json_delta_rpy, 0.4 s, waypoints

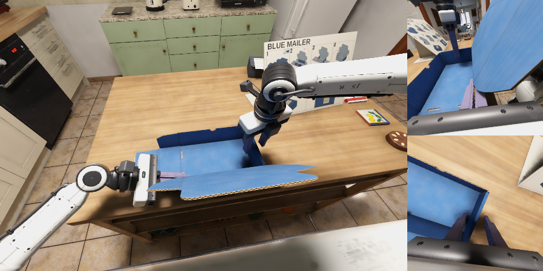R 423 -226 918, 8 -9 -99, 25 -96 11, 50. L 341 -14 893, 0 -91 -42, -100 0 -1, 2. Base. Head -9 52. Camera 144 -11 1360, 61 -9 -78, -15 -99 0

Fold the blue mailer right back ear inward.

{"right": {"position": {"x": -6.2, "y": -2.5, "z": -25.8}, "rotation": {"roll": 5.1, "pitch": 4.3, "yaw": -15.5}, "grip": 0.31}, "left": {"position": {"x": 0.0, "y": 0.6, "z": -2.3}, "rotation": {"roll": 0.4, "pitch": 0.3, "yaw": 0.0}, "grip": 0.00}, "base": {"forward": 0.0, "left": 0.1, "turn_left": 0.0}, "head": {"pan": 0.0, "tilt": -0.1}}
